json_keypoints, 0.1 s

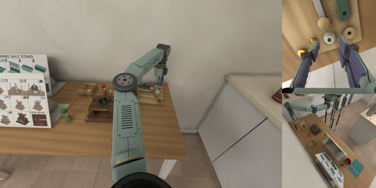R 880 -123 83, -1 1 -100, 88 -48 -1, 41. Base. Camera 241 0 534, 76 1 -65, 1 -100 0
{"arm": {"points": [880.9, -123.4, 202.5, 853.3, -107.8, 82.8, 907.2, -137.4, 82.3]}, "base": [0.0, 0.0, 0.000]}

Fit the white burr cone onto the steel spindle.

{"arm": {"points": [880.3, -123.5, 198.3, 853.1, -108.8, 78.4, 906.9, -138.3, 78.2]}, "base": [0.0, 0.2, 0.000]}
